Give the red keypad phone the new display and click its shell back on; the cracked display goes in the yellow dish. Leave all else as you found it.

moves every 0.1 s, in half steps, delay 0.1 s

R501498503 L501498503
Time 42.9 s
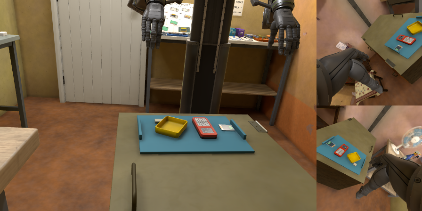C522 R500528449500600500497500400080t513490603i518589604m503590605r489590602l476588586e480499543 L591526445500600500503500600080t513510603i518411604m503410605r489410602l476412586e622506533

B502497499
B509488496
B518477492
B526466488
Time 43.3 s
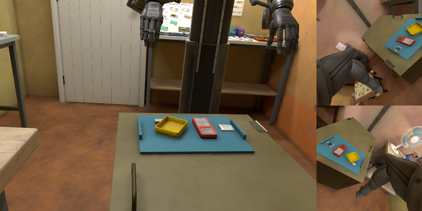C522 R497527448499600500497500400080t513490603i518589604m503590605r489590602l476588586e478499542 L588525443499600500503500600080t513510603i518411604m503410605r489410602l476412586e620506531

B531457486
B536451484
B538448483
B537449483
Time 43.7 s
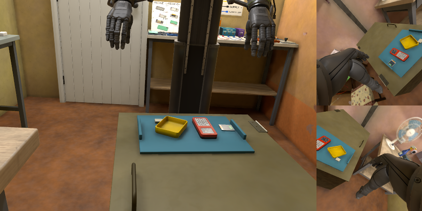C522 R472528437500600500492500400080t513490603i518589604m503590605r489590602l476588586e460499534 L563525429500600500508500600080t513510603i518411604m503410605r489410602l476412586e602506517

B534453484
B529461486
B522470490
B514481494
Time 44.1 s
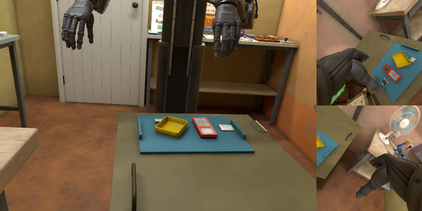C522 R447528429500600500488500401080t513490603i518589604m503590605r489590602l476588586e438499525 L537526416501600500512500599080t513510603i518411604m503410605r489410602l476412586e580506502

hold
hold
hold
L502500501
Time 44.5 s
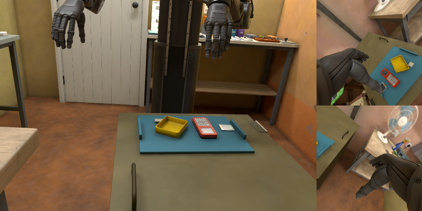C522 R444528428500600500487500401080t513490603i518589604m503590605r489590602l476588586e433499523 L534525415500600500513500599080t513510603i518411604m503410605r489410602l476412586e574506499

hold
hold
hold
hold
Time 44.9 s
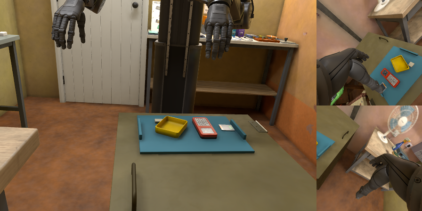C522 R444528427500600500487500401080t513490603i518589604m503590605r489590602l476588586e433499523 L534526414500600500513500599080t513510603i518411604m503410605r489410602l476412586e574506499

hold
hold
hold
hold
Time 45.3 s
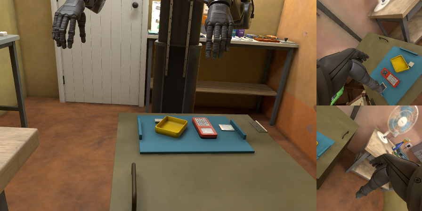C522 R444528428500600500487500401080t513490603i518589604m503590605r489590602l476588586e433499523 L534525415500600500513500599080t513510603i518411604m503410605r489410602l476412586e574506499

Rt501500500i500501500
Rt517510502i501506498m500503500r500501500
Rt542535496i502514493m500511497r499507497l499502499
Rt550561481i504526483m500527491r498514494l496507495
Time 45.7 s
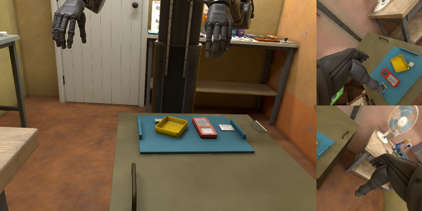C522 R444528428500600500487500401080t521494605i518592603m503591605r489591602l476588586e433499523 L534526414500600500513500599080t513510603i518411604m503410605r489410602l476412586e574506499

Rt531576465i504524482m500533484r497525485l493511491
Rt497569462m500527484r497520488l492512489
Ri501507493m500511491r498517487
Rt484519489i500501499m500504496l496507492
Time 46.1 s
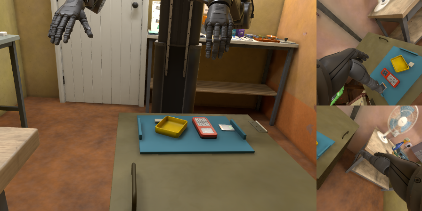C522 R444528428500600500487500401034t561574570i522617585m503626589r486615589l470598578e433499523 L534526414500600500513500599080t513510603i518411604m503410605r489410602l476412586e574506499

Rt493503500i496490509m500492506r499502497l498503496
Rt496489508i492464522m500461517r501476514l500493505
Rt490476511i492439522m501423503r503434511l505462513
Rt480465506i496437512m502421471r506418480l512437495
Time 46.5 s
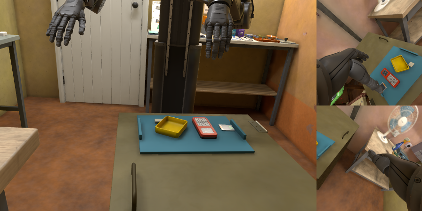C522 R444528428500600500487500401009t547580570i517599599m503604602r486608593l468596579e433499523 L534526414500600500513500599080t513510603i518411604m503410605r489410602l476412586e574506499

Rt473463496i500453501m502448461r505439458l512441470
Rt479472494i501478497r503474463l514470462
Rt488485495i500496499
Rt494494498i500497499m500499495r500499495
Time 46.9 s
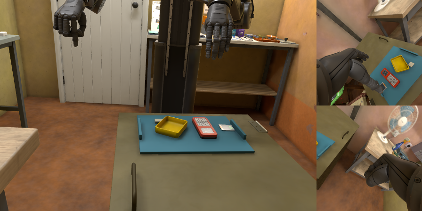C522 R444528428500600500487500401000t522540570i514544606m505537567r491533560l481533555e433499523 L534526414500600500513500599080t513510603i518411604m503410605r489410602l476412586e574506499

R506498502t498499499m500500496r500501496l500500497 L502498501500502500500t500497501i500503501m500503500r500503500l500502501
R523496499496494501500t499499499i500497499 L503498497500512500500t500492501i500509501m500509500r500509500l500506503e526496483
R545494497492488500500t499499499 L504498493500524500500t500488501i500512501m500512500r500512500l500508504e552490468
R576492492485478500500 L505496489500536500500t500494500i500510500m500511500r500511500e575482454
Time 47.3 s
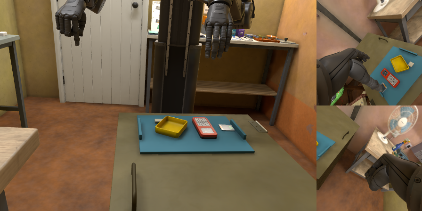C522 R445528427500600499489499401000t518537568i514540605m505536563r491534556l481533550e433499523 L534525414500600500516500599076t513505605i518417606m503416605r490416602l476416588e575506498

R604492490482470499500 L509496486500544500500t500496500i500504500m500505500r500505500l500506503e584476446
R626490487477464499500 L509496484499552502500i500500499m500501500r500503500e579472447
R639488484473460498500 L508496480499558502500t500487500i500506500m500503500
R645486484473458498500 L508494480499562502500t500497500i500501500m500501500
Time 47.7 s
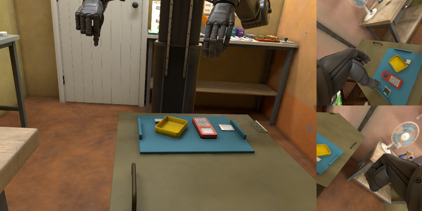C522 R461527425501599490504490401000t518537568i515539604m505537563r491534556l481533550e437501523 L535525412501600500538500592063t513500605i518424605m503423605r490424602l476422591e586503491

R648486483471458497500 L507492479499562502500t500491500i500505501m500504500
R650486483472458496500 L507492479500564500500t500504500i500498500m500499500
R650486483472458496500 L507494479500564500500m500499500
R648488483472456496500 L507494477499564502500m500499500e540454439
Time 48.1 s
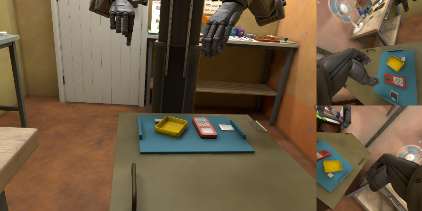C522 R483525422506597477525476406000t518537568i515539604m505537563r491534556l481533550e443503521 L536524408501600500566500575055t513493605i518427606m503425605r490424602l476423591e595498484

R648488483471456497500 L507494477501562503500e536450438
R648488483471456497500 L507492477501562503500
R646488482471458497500 L507492479500562500500e517452438
R641488483474458496500 L506492481499560502500e512452441
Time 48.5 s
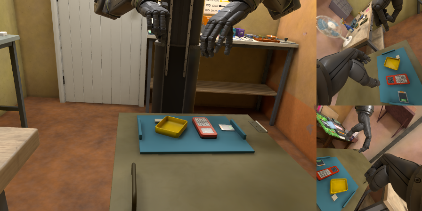C522 R506523419514593465545463419000t518537568i515539604m505536563r491534556l481533550e449504516 L537524405500600500588500548059t513497605i518425605m503425605r490424602l476423591e600491475

R628490485476462497500 L505494483499556502500e511450443
R609490488480468498500 L505494485499548502500e506450445
R582492492484474499500 L504494487500540500500e504456453
R552494495 L503496490500526500500e500470466
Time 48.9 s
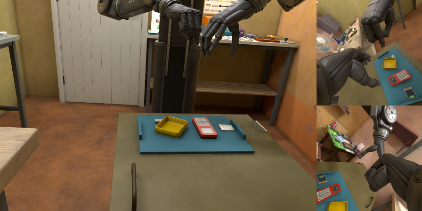C522 R526521417522588457559453434000t518537568i515539604m505536563r491534556l481533550e455504509 L537523402500600500598500521059t513497605i518425605m503425605r490424602l476423591e602484466

L501496496
hold
hold
hold
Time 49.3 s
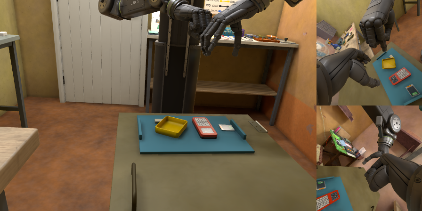C522 R531521416525586456562451439000t518537568i515539604m505536563r491534556l481533550e457504505 L538523401500600500599500512059t513497605i518425605m503425605r490424602l476423591e603480462

hold
hold
hold
R497498503 L499498504
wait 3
L499500504
R499504502 L499506504
R499516502e499516497 L499518504e496516499
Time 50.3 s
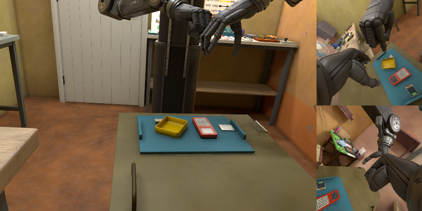C522 R531521416525586456562451439000t518537568i515539604m505536563r491534556l481533550e457504505 L538523401500600500599500512059t513497605i518425605m503425605r490424602l476423591e603480462

R499532504e499532497 L499532502e497532497
R499548504e498548499 L499548502e497548497
R499560502e500556500 L499560502e496556499
R499568502e500558500 L499566502e494560500
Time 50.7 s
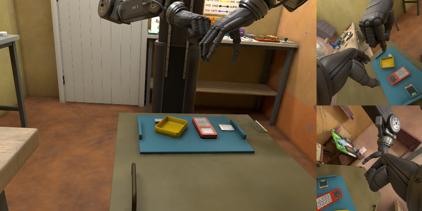C522 R531526416525586456562451439000t518537568i515539604m505536563r491534556l481533550e457507505 L538528401500600500599500512059t513497605i518425605m503425605r490424602l476423591e603484462

R499566502e500558500 L499564502e496560501
R499562502e500558500 L499560502e496558499
R499554502e499558497 L497554501e497556497
R499554502e499558497 L497554501e497558497
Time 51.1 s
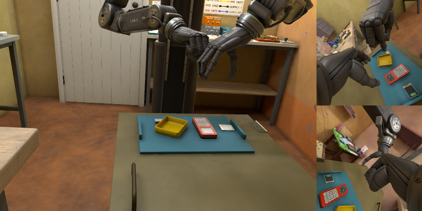C522 R531536416525586456562451439000t518537568i515539604m505536563r491534556l481533550e457516505 L538538401500600500599500512059t513497605i518425605m503425605r490424602l476423591e602493463

R499556502e499558497 L499556502e499558497
R497558501e498558499 L499558502e498560499
R497558501e500558500 L499558504e498558499
R499554502e500558500 L499554504e498558499
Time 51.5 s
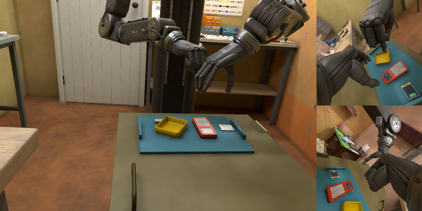C522 R531545416525586456562451439000t518537568i515539604m505536563r491534556l481533550e457525505 L538547401500600500599500512059t513497605i518425605m503425605r490424602l476423591e602502463

R499556502e500558500 L499556502e499558497
R499558502e499558497 L499556502e497558497
R499558502e499558497 L499558502e497558497
R499556502e499558497 L499556502e497558497
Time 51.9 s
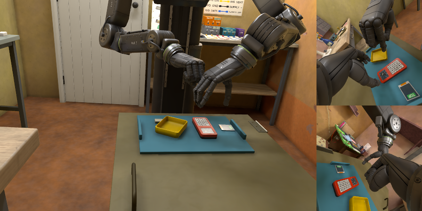C522 R531554416525586456562451439000t518537568i515539604m505536563r491534556l481533550e457534505 L538556401500600500599500512059t513497605i518425605m503425605r490424602l476423591e602511463

R499554502e498558499 L499556502e499558497
R499550502e499558497 L499550502e499556497
R499540502e499554497 L499540502e501552496
R499526502e499540497 L499526502e499536496
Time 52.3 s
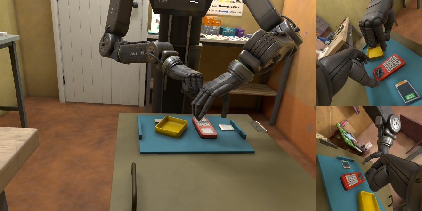C522 R531562416525586456562451439000t518537568i515539604m505536563r491534556l481533550e457543505 L538565401500600500599500512059t513497605i518425605m503425605r490424602l476423591e602520463

hold
R499504502
hold
hold
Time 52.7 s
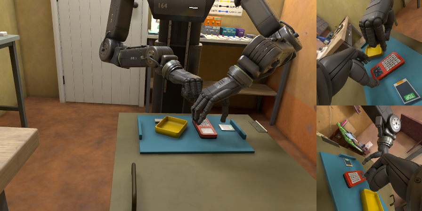C522 R531565416525586456562451439000t518537568i515539604m505536563r491534556l481533550e457548505 L538567401500600500599500512059t513497605i518425605m503425605r490424602l476423591e603524462

R506510495 L497504503t500498500i500503500m500503500r500503500l501503501
R514520488 L497508503t500496500i500504500m500504500r500504500
R521532479499500497500 L495514503
R524538476 L496518501t500495500i500503500
R521536479 L496520501t501483498i500509499m500505499l500501500
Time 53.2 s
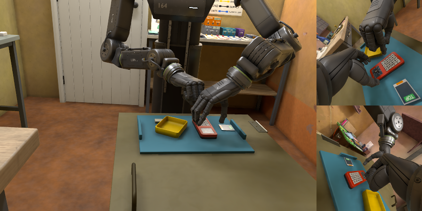C522 R533567415525586456562451439000t518537568i515539604m505536563r491534556l481533550e458548504 L538568401500600500599500512053t513494605i518428605m503428605r490428602l477426592e602525463

R514532488 L496520501501502498500t500498500i500502500m500501500
R506526495 L495518503t500503500i500498500l499498499
R502522501 L495516503m500498500l500499500
R499516502
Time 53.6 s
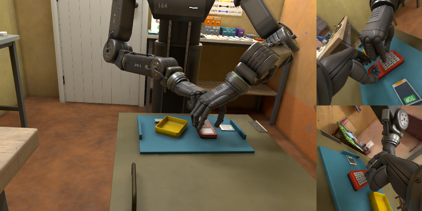C522 R535573412526586456562450439000t518537568i515539604m505536563r491534556l481533550e461547502 L537571401500600501599500512044t513488605i518432605m503430605r490428602l477427592e601526462

Lm500499500l500501500
L499502502
Ri500501500
Ri500501500 Ll500501500
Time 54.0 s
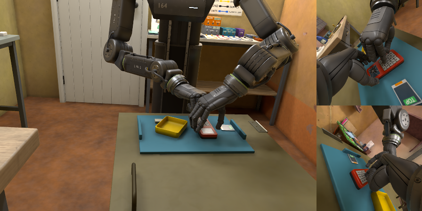C522 R535574412526586455561450439000t518537568i515540604m505536563r491534556l481533550e462547502 L537573401500600501599500512051t513492605i518429605m503429605r490428602l477428593e600526462

Ri500502501 Ll500501500
L499500502l499497499
R499506502 L500506500
L500514500
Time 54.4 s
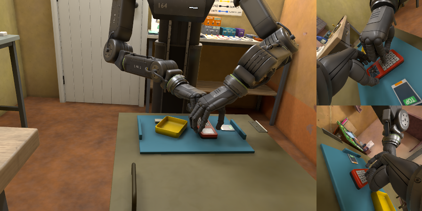C522 R535574412526586455561450439000t518537568i515540605m505536563r491534556l481533550e462547502 L537573401500600501599500512051t513492605i518429605m503429605r490428602l478432593e600526462

R499508502 L500518500
R499510502 L500518500
Ri499500500 Ll500501500
Ri500499500 Ll499497499
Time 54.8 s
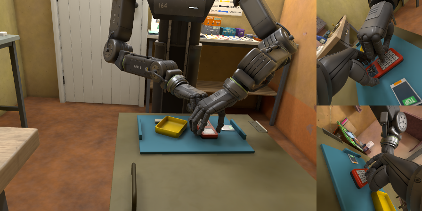C522 R535574412526586455561449439000t518537568i514541605m505536563r491534556l481533550e462548502 L537575401500600501599499512051t513493605i518429605m503429605r490428602l477430593e600527463

hold
Ri500498499 Lt499500500i500503500m500503500r500503500l499495498
Li500505500m500505500r500505500l499498498
Li500505500m500505500r500505500
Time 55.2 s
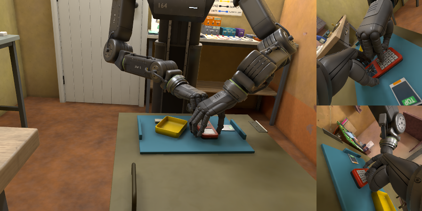C522 R536574412526585455561449439000t518537568i514543605m505536563r491534556l481533550e462548502 L537576401501600501599499512051t513493605i518430605m503430605r490429602l477430593e599527463

Ri500496499 Li500505500m500505500r500505500
Li500505500m500505500r500505500l500503499
Ri501495498 Li500505500m500505500r500505500l500506500
Li500505500m500505500r500505500l500506500
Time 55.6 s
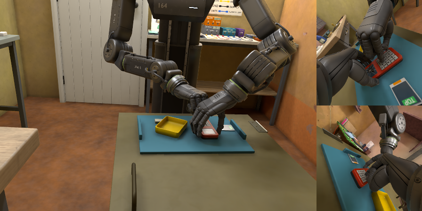C522 R536574412526585455561449439000t518537568i514543605m505536563r491534556l481533550e462548502 L537576401500600501599499512045t512494605i518437605m504436605r490436602l477431591e599527463

Ri501495498 Lt501500500i500505500m500505500r500505500l500506500
Ri501491497 Lt501495500i500502500m500501500r500505500l500507500
Ri501493498 Lt501484499i500506499m500502499
Lt501473496i500510497m500504498r500503499
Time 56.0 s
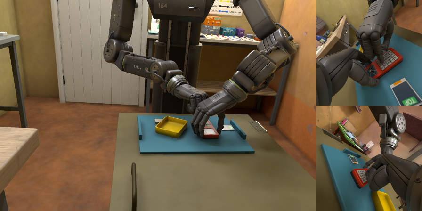C522 R536574412526585455561449439000t518537568i514543605m505536563r491534556l481533550e462548502 L537576401500600500599500512042t513494605i518439606m503439606r490440602l477439591e599527463

Ri501493498 L499500502t501471495i500513497m500506498r500504499
R497508501 Lt502470494i499515496m500509498
Ri501493498 Li499516496l500503500
hold
Ri501493497 Lt501471494r501504499
Ri501494498
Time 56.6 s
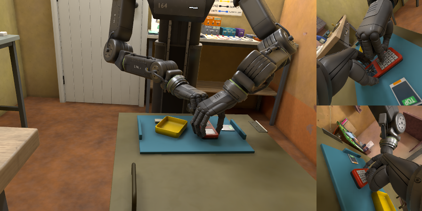C522 R536574412526585455561449439000t518537568i514541605m505536563r491534556l481533550e462548502 L537576401500600501599500511039t513491605i517439605m503439605r489441602l477444592e599527463

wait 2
R497516501
R497520501i501494498 L500498500
R497522501 L500494500
L500492500
L498488499
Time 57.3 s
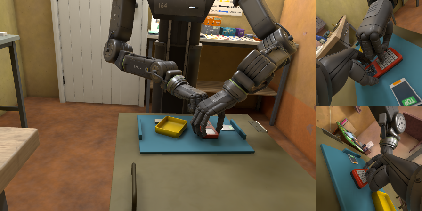C522 R536574412527585455561449440000t518537568i514541605m505536563r491534556l481533550e462547502 L537576401501600500599499512039t512491605i517439605m503439606r489441602l477444592e599527463

L498484499
L500486500
L500488500
L500490500
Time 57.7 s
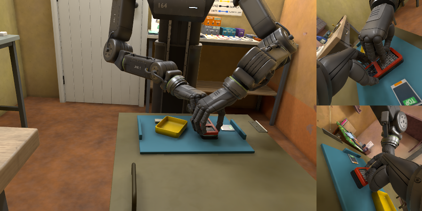C522 R536574412527585454561448440000t518537568i514542605m505536563r491534556l481533550e462547502 L537574401500600500599500512039t513491605i517439605m503439606r489441602l477444592e599526462

L500494500
hold
hold
Ri501492497
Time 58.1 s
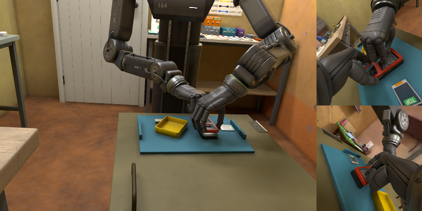C522 R536574412527585454561448440000t518537568i514542605m505536563r491534556l481533550e462547502 L537573401500600500599499512039t513491605i517439605m503439606r489441602l477444592e600526462

hold
L501500498t500471494m500509497
Ri502490496
Rt500501500
Ri502489495
Ri502489496
hold
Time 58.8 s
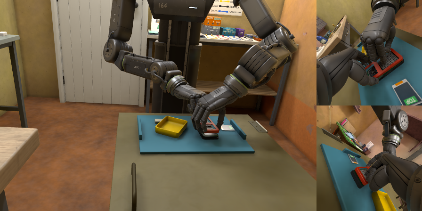C522 R536574412527585454561448440000t518537568i514543605m505536563r491534556l481533550e462547502 L537573401501600500599499512039t512491605i517439605m503439605r489441602l477444592e600526462

Rt500499500i502487495
hold
R499514502i502488495
R497502501i502488495 L502498501
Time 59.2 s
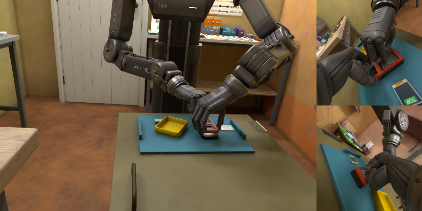C522 R536574412527585454561448440000t518537567i514542605m505536563r491534556l481533550e462547502 L537573401500600500599499512039t512491605i517439605m503439605r489441602l477444592e600526462

R497484501 L500494500
R497464501i502487494 L500488500
R491452510 L502484492498492499500
R480452523i500499500 L507482479498480499500
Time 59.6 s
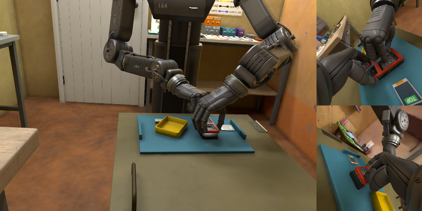C522 R536573411526586456561450439000t518537567i516533602m505536563r491534556l481533550e462548502 L537573400500600501599500512039t512491605i517439605m503439605r489441602l477444592e600526462

R467462540i499505503 L509486463498466499500
R452468554500498500500i499506503 L513488452500458500500
R444472558t500501500i499506502 L513490443500452500500
R447474557500496500500i499502501 L515492440499450502500
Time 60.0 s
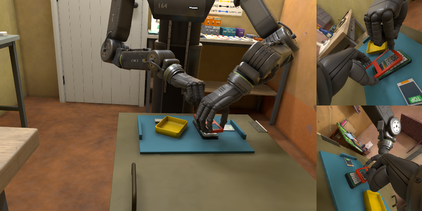C522 R532566416526586456562450439000t518536568i515536603m505536563r491534556l481533550e457548505 L538570396501600500597499525039t512491605i517439605m503439605r489441602l477444592e600525462

R459480544 L515494438497448501500
R477488528i500501500 L517498438498448499500
Ri500502501 L515498438498448499500
L515500438498448499500
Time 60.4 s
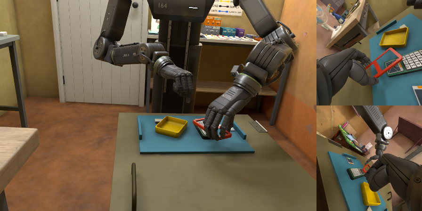C522 R525563423526586456562450440000t518537568i515538604m505536563r491534556l481533550e449548511 L541569386500600500587500550039t512491605i517439605m503439605r489441602l477444592e598524460

L517502438498448499500t499471494
L515502438498448499500
L517502438498448499500
L516502436498448499500
